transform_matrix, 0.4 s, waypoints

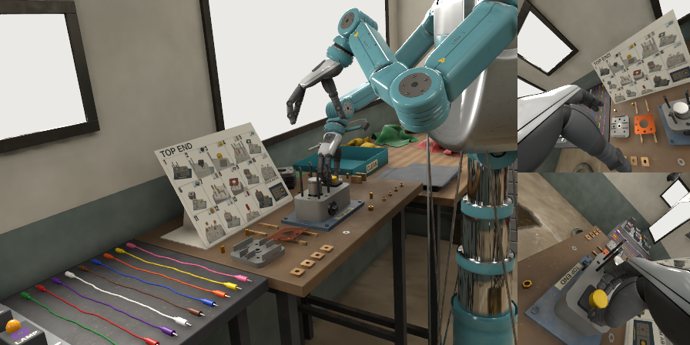R 410 -123 98, 0 2 -100, 50 87 2, 35, tips 15 22 124, 24 72 125, 7 72 125. L 434 118 328, 0 0 -100, -100 0 0, 96, tips 15 12 123, 21 -106 124, 4 -106 125. Base. Camera 410 1212 498, 16 -95 -26, -99 -14 -10
right matrix: -0.866 0.499 0.003 0.410 0.499 0.866 0.024 -0.123 0.010 0.022 -1.000 0.098; gripper: 0.035; thumb: 0.015 0.022 0.124; index: 0.024 0.072 0.125; middle: 0.007 0.072 0.125
left matrix: 0.000 -1.000 0.000 0.434 -1.000 0.000 -0.001 0.118 0.001 0.000 -1.000 0.328; gripper: 0.096; thumb: 0.015 0.012 0.123; index: 0.021 -0.106 0.124; middle: 0.004 -0.106 0.125
base: 0.000 0.000 0.000

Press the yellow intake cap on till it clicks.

right matrix: -0.866 0.500 0.006 0.412 0.500 0.866 0.003 -0.124 -0.004 0.006 -1.000 0.116; thumb: 0.015 0.021 0.124
left matrix: 0.000 -1.000 0.000 0.434 -1.000 0.000 -0.001 0.118 0.001 0.000 -1.000 0.329
